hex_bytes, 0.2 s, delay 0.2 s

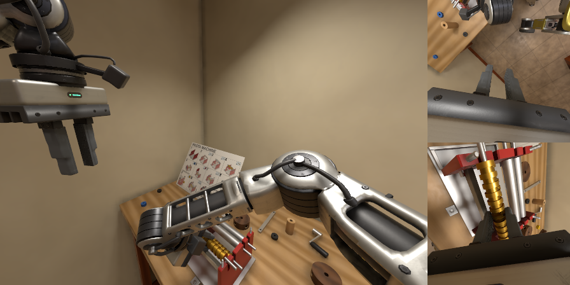R -20 395 330, 47 74 48, 52 -67 53, 24. L -223 95 220, 0 100 0, -15 0 -99, 24. Base. Head -2 15. Camera 1363, 0 26 96, 100 0 0

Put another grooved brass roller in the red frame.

8047A586C800800800FF7800800800800800800C89800800800800800
